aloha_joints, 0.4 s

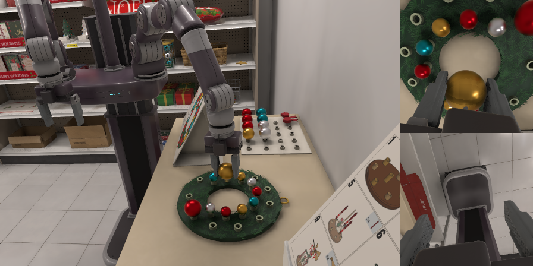R joints -29 7 29 108 0 36 29, 349 -28 262, 0 0 -100, 0 -100 0, 94. L joints 36 48 22 74 -1 33 -50, 446 476 126, 4 4 -100, -25 -97 -5, 48. Torso joints 815. Base. Camera 1136 501 616, -88 -12 -46, -9 99 -8
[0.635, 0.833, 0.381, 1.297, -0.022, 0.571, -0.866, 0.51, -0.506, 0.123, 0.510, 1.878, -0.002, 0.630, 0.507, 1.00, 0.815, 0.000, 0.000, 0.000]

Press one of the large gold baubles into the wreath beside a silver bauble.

[0.487, 1.073, 0.240, 1.004, -0.008, 0.759, -0.935, 0.40, -0.507, 0.123, 0.510, 1.879, -0.001, 0.631, 0.507, 1.00, 0.815, 0.000, 0.000, 0.000]
